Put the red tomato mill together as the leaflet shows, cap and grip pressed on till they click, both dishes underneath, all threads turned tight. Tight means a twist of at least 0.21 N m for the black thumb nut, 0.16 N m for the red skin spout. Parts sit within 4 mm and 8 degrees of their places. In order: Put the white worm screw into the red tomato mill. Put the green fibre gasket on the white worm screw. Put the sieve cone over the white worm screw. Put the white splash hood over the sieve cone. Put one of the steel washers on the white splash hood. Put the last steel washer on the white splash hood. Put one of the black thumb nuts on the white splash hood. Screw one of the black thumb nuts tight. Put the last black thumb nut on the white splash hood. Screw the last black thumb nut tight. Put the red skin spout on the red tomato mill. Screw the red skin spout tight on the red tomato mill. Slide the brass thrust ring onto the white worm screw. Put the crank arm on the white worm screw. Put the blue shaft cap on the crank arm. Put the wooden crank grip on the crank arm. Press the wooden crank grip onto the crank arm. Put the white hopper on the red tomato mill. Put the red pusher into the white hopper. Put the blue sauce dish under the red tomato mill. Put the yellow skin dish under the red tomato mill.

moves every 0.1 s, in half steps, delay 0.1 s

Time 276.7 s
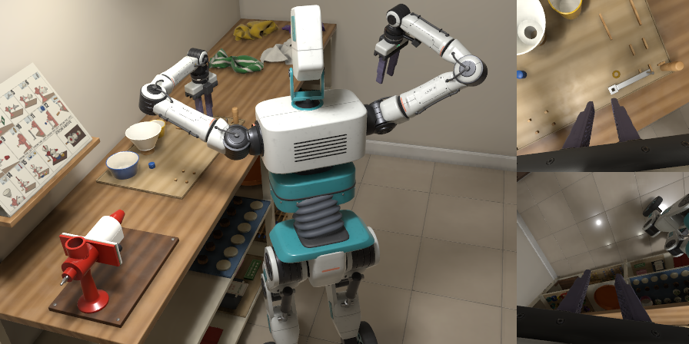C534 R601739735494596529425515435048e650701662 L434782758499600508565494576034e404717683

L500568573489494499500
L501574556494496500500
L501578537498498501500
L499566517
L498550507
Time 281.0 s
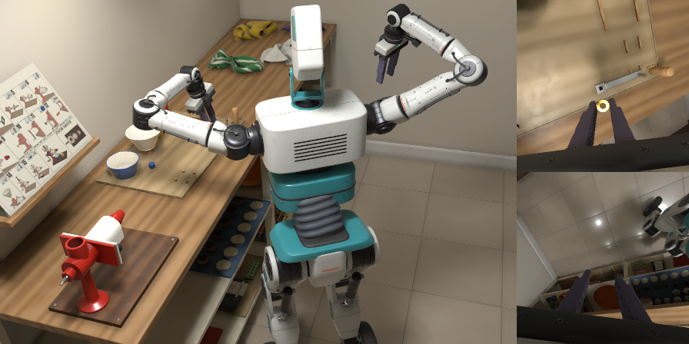C534 R601739735494596529425515435048e650701662 L439790758519596523551471581024e397727674

B491500492
B481500483
B471501474
R503498495 B462501465
L502498499 B453502458
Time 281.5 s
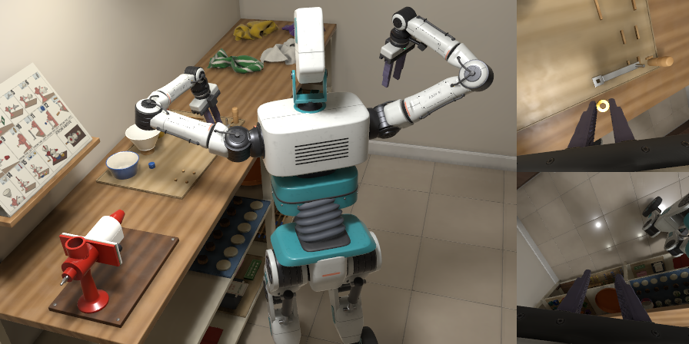C534 R606739724495596529422514439048e652701649 L446790755520596521554471579024e399727673

B447502452
B441503447
L500500500502500499500 B437503443
R499500498 B434504440
B433504438
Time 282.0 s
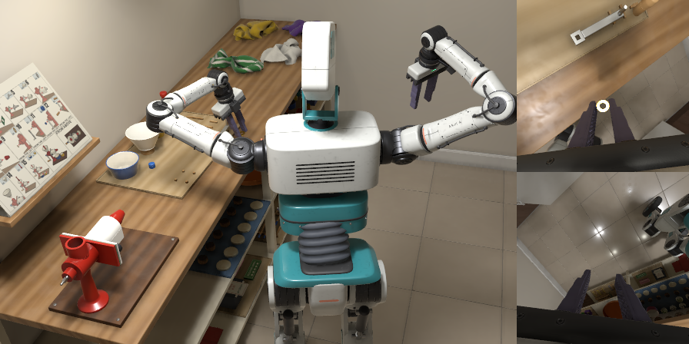C534 R622739679500596529412514455048e653701596 L471790739524596517568471567024e409727667

B433504439
B435504441
B438503443
B443503447
B449503453
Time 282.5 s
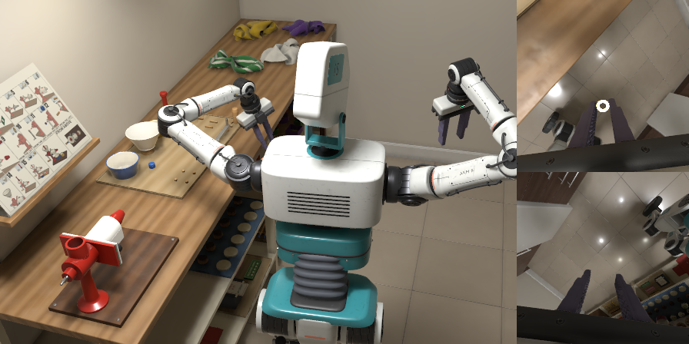C534 R629739620507595529404514476048e640702533 L496790714527595512582470549024e420727658

B456502459
B463501466
B472500475
L499500503 B482500484
R500500506 L497502503 B492500493
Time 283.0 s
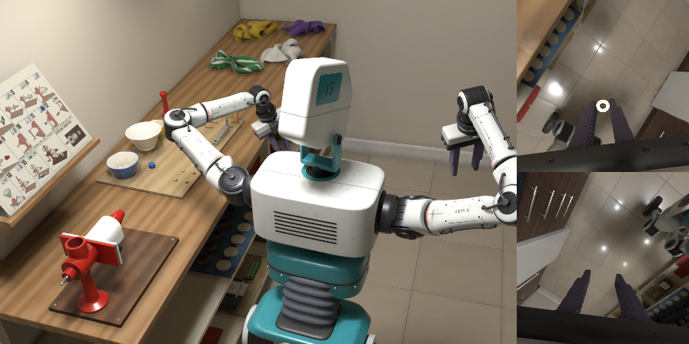C534 R627739583511595528402515490048e625702495 L509790696529595508588470537024e425727652

B497500503
B496500513
B491500524
B486500534
L497498499 B482499544
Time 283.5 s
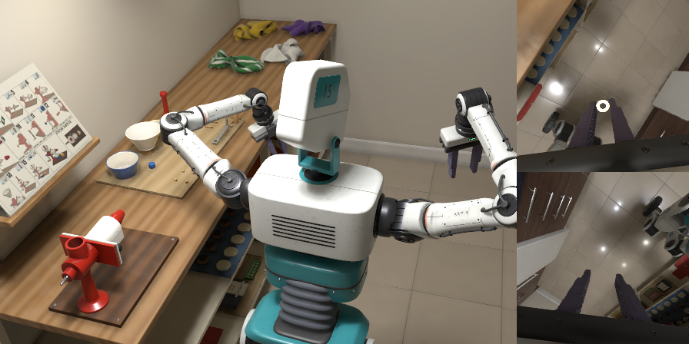C534 R625739583511596527402514488048e625701495 L503790692529595508587470539024e421727645

R498500501 L497500499 B479499553
B477499561
L497500499 B474498567
R500500500 B472498572
B471498575
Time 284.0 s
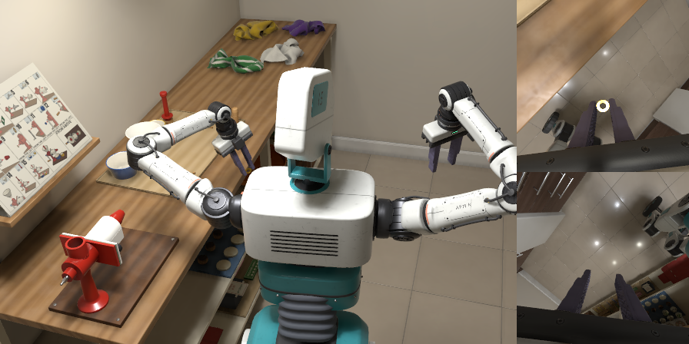C534 R612739594505596529407515467048e631701507 L470790674527595514577470557024e400727611

R500500500 B470498577
B470498578
R500500500 B470498578
B471498575
L500500500498500501500 B473498570
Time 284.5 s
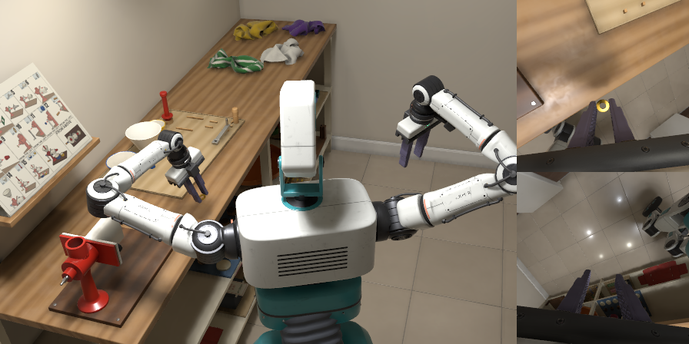C534 R592739603496596529420515441048e635701526 L433790639521595522557470576024e384727557

B476498564
B478498558
L501500502e502492499 B481499550
R502500499 B484500541
B488500531
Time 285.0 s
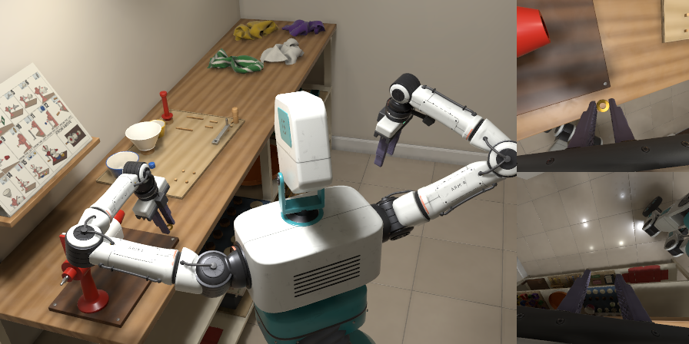C534 R575739606489596527436515424048e635701542 L412790603516595525537470588024e383726513

L503500501 B492500521
B496500510
R502500499 L501502504
hold
L500500500
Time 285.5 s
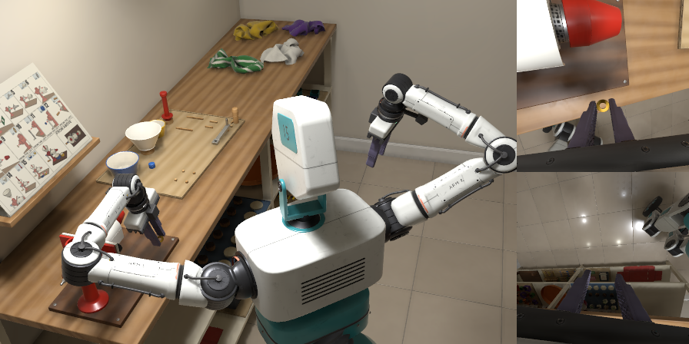C534 R570739606487596527442515420048e634701546 L407790592514595526531471590024e385726501

hold
R500500500
hold
hold
hold
L502492479502500499500
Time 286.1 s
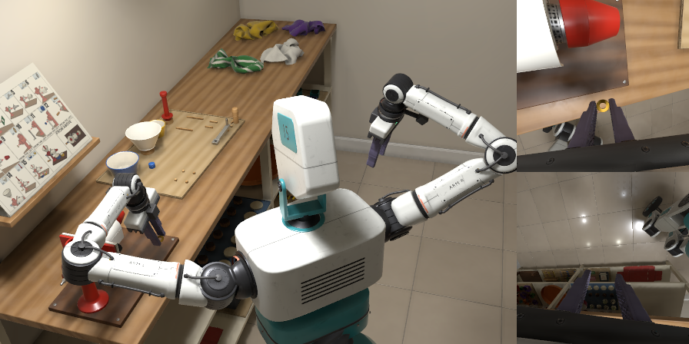C534 R570739606487596527442514420048e634701546 L407790593514596526531471590024e385726501

L501484458505498496500
L500478439513494489500
L498476427522492483500
L491478419527490481500
L484480417527490479500
